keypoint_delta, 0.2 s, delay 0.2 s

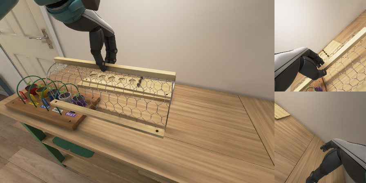R 445 178 102, 0 100 0, 46 0 89, 96, tips 15 -12 123, 21 106 124, 4 106 125. L -86 138 304, 1 100 0, -33 0 -94, 11, tips 15 -33 124, 24 -58 125, 6 -59 125. Base. Head 27 37. Camera 417, 0 61 79, 100 0 0

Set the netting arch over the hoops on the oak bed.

R500500500500500500500500500t500500500 L420497532503500509495500489t502479492i498509497m500509496 B500500500 E499500
